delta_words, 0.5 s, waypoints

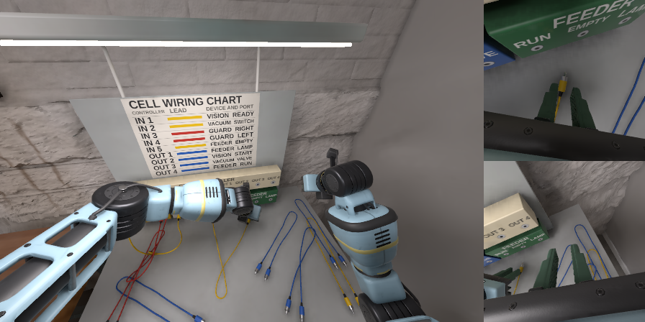R 238 393 415, 1 75 66, 100 0 -1, 21. L 28 587 436, 15 91 39, 94 0 -35, 21. Base. Head 0 34. Camera 641, 0 57 83, 100 0 0

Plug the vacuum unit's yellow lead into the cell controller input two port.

R up 1 tipaway 0 L right 2 down 37 away 9 cw 1 B500500500
